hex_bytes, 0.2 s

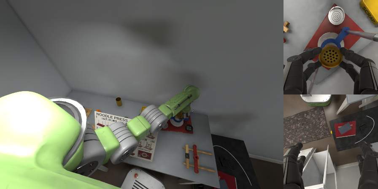R 574 614 -186, 0 100 0, 46 0 89, 126, tips 18 -74 147, 18 74 147, -18 74 147, -18 -74 147. L 284 732 414, 0 100 -1, -49 0 87, 40, tips 19 28 146, 18 -28 146, -18 -28 146, -18 28 146. Base. Head 28 50. Camera 875, 0 77 64, 100 0 0

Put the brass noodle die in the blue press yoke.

8008008008008008000008008008008008008008008008008008008008027F68DE800800800CCC800800800800800800800800800800800800800800800800800
